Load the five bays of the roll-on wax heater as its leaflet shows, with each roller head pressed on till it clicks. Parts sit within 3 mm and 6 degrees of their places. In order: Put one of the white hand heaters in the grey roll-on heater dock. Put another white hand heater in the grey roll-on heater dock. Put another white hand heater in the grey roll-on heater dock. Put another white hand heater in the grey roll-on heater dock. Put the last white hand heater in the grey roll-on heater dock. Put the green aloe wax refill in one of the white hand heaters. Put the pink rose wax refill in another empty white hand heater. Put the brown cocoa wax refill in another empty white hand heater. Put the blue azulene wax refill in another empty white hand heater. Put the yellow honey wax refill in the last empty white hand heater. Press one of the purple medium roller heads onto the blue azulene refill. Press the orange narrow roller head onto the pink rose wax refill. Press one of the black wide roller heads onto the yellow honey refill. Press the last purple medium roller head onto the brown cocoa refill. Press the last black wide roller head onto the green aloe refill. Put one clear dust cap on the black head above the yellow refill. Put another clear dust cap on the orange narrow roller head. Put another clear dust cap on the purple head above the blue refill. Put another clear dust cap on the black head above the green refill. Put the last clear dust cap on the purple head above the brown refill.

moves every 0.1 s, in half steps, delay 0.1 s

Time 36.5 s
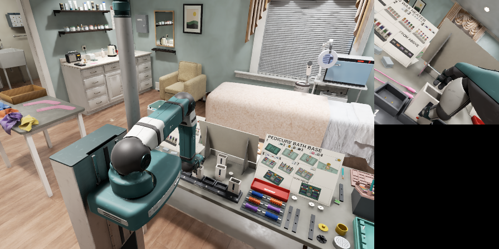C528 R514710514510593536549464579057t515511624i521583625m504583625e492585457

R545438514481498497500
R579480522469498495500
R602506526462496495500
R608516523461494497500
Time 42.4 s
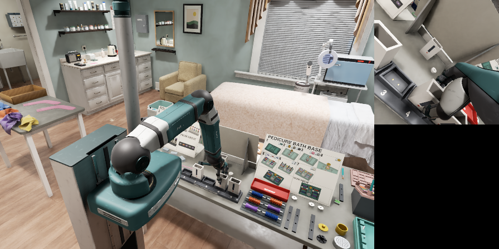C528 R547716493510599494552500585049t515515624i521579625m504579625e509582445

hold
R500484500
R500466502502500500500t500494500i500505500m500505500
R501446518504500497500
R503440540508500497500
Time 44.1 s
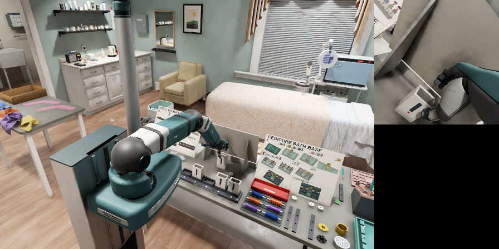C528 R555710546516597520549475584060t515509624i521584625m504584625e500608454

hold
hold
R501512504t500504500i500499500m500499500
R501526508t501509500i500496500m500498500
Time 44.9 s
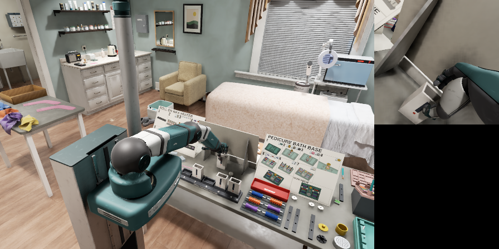C528 R556719548516597520549474583044t515519624i521577626m504580625e499623452

R498516500t500508500i500489500m500488500
R498506500t500498500i500499500m500495500
Rt500502499i500497499m500500499
Rt501511498i500493498m500499499
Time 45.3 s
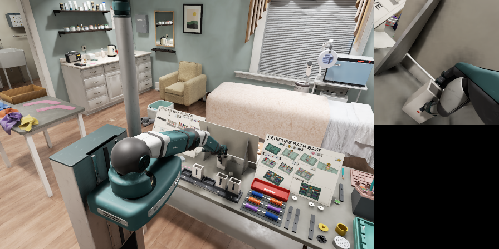C528 R555721548516596521549474583035t515521624i521571626m504572625e498627451

Rt502518496i499489497m500497499
Rt502517496i499488497m500496499
R500498500t502517496i499487497m500494499
R502484500i500487497
R500464500
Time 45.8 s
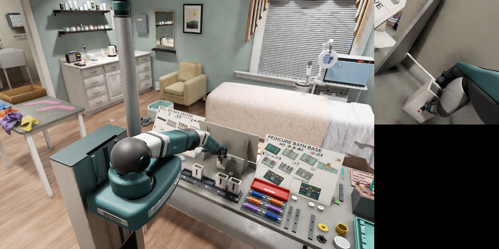C528 R555721548516597521549474583032t515524624i521570625m504571625e498625451

R497432492
R488412480
R473422452
R456448423498500500500
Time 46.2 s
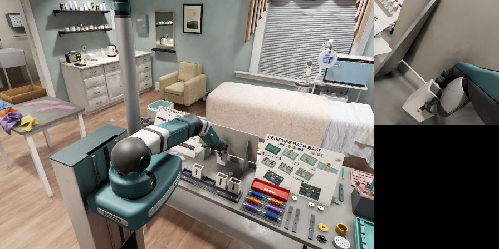C528 R554707546516596521549473583032t515524624i521570625m504571625e500600454

R446474404496500503500
R443490400496502503500
R441500401
R442502403496502503500
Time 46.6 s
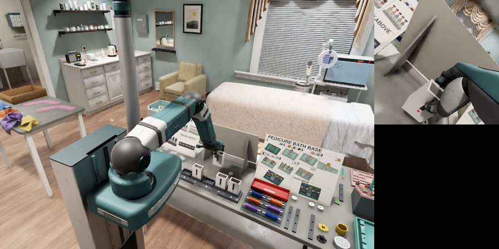C528 R543703526516597520549474583032t515524624i521570625m504571625e500581452

R444506404
R447512410
R459518432
R476522460
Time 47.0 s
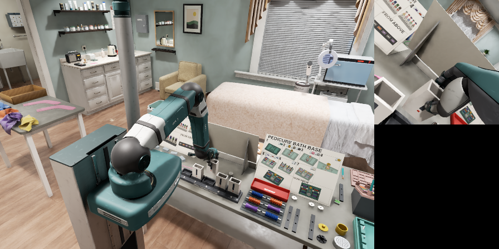C528 R532704507515597519550476583032t515524624i521570625m504571625e499576450

R491516483
R497508494498500502500
hold
hold
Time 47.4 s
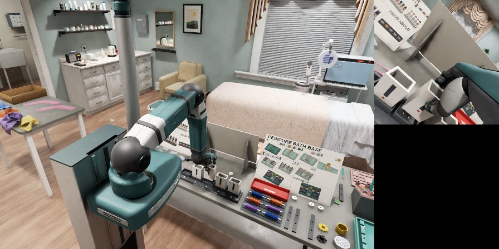C528 R530707504515597518551477583032t515524624i521570625m504571625e500577451

R500502498498498498500
R500506498497496496500
R500516498
R500522500
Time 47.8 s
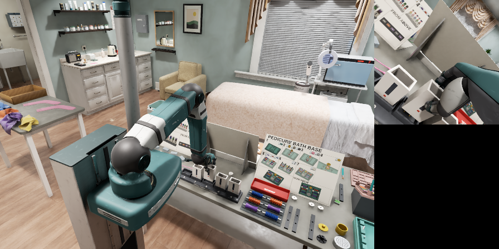C528 R530708503516597517549477584032t515524624i521570625m504571625e500578451

R502528500
R500532498
R500528498
R500520500
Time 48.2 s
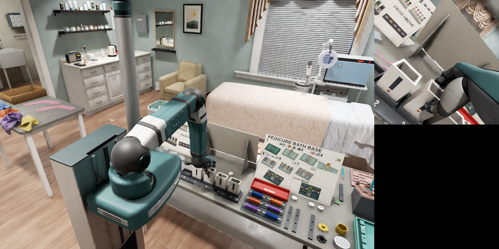C528 R530714503516597517549477584032t515524624i521570625m504571625e501584452

R500510500
hold
hold
Rt501509498i500494499m500498499
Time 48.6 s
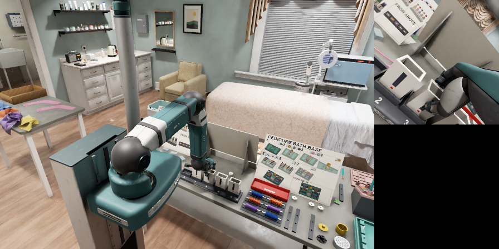C528 R530716504516597517549477584033t515523624i521570626m504571625e501585452

Rt500499500i500499500m500499500
Rt500498500i500502500m500502500
Rt500496500i500504500m500504500
Rt500492500i500509500m500509500
Rt500492500i500508500
Rt500495500i500505500m500504500
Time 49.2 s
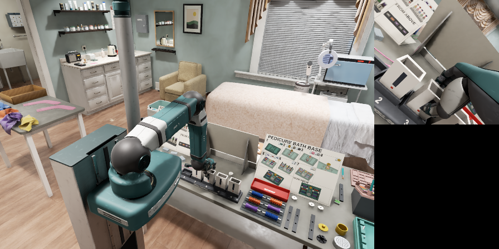C528 R530716504516597517549477584048t515515624i521578626m504579625e501585452

hold
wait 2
R500492500
R500480500
R498460502t500496500i500503500m501503500
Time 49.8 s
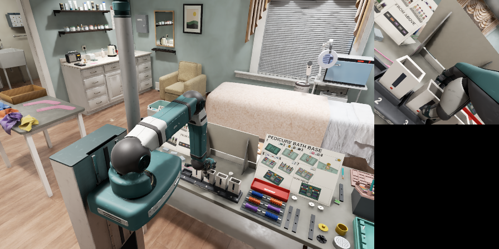C528 R530715504516597517549477584051t515514624i522580626m504580625e501584452

R496436509498496500500
R485436531493490497500t500497500
R469460563489480496500
R456486585485472495500
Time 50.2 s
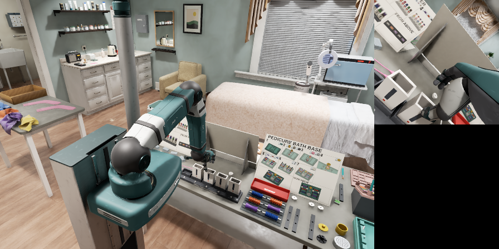C528 R527704510516598515542480588057t515510624i522583626m505583625e496574452

R450496592483470495500
R445498589485470495500
R440498586487472494500
R438500584487472494500
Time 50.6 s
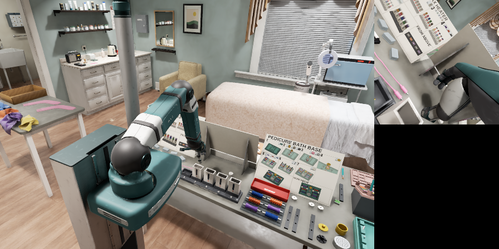C528 R517703528519598507522489597057t515510624i522583626m505583625e487577457

R434502583487470494500
R433506579489472494500
R434514573489474494500
R445520557491478496500
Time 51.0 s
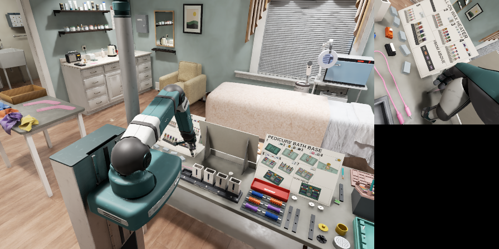C528 R503705544522597501502498600057t515510624i522583626m505583625e479584462

R465524533495488497500
R484520513500494498500
R494510503
hold
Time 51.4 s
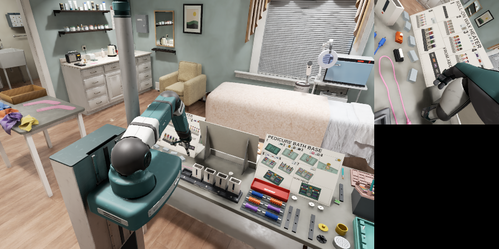C528 R499709548524597501495501600057t515510624i522583626m505583625e477590464

R498500500
hold
B497500500
B489500500
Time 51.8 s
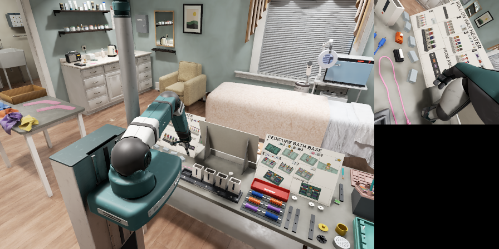C528 R499709548524597501495500600057t515510624i522583626m505583625e476590464

B478500500
B466500500
B455500500
B446500500
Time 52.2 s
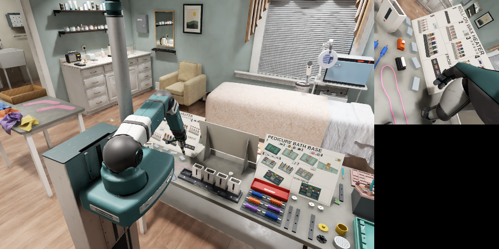C528 R487709554524597501495500600057t515510624i522583626m505583625e465590469

B440500500
B435500500
B431500499
B431500499
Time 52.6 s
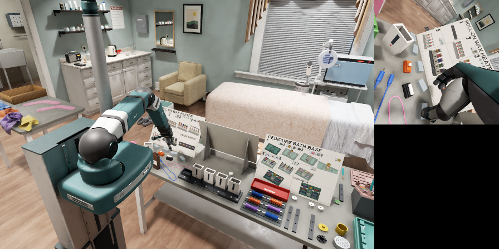C528 R463709565524597501495500600057t515510624i522583626m505583625e441590481

B433500499
B438500500
B443500500
B452500500
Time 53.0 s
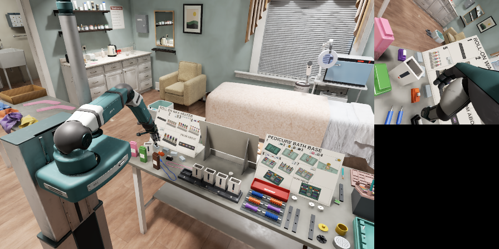C528 R440709576524597501495500600057t515510624i522583626m505583625e417590492

B462500500
B474500500
B485500499
hold
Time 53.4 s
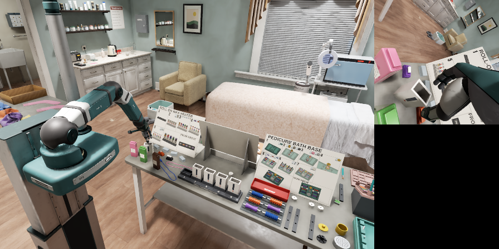C528 R429709581524597501495500600057t515510624i522583626m505583625e406590497

hold
hold
hold
hold
